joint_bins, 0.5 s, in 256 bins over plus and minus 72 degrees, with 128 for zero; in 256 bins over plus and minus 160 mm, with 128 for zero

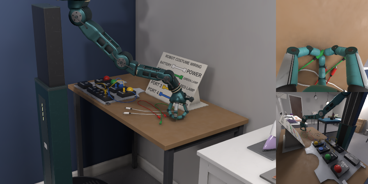R joints 46 40 41 6 -47 141, 441 -429 8, -22 -21 -95, -95 29 15, 13, tips 0 -15 136, 14 8 135, -12 7 136. Torso joints 769. Base. Camera -753 -1921 825, 50 80 -33, 85 -53 0

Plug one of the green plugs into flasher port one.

121 110 192 144 81 127 0 128 128 128 128 128 128 129 127 127 128 128 128 128
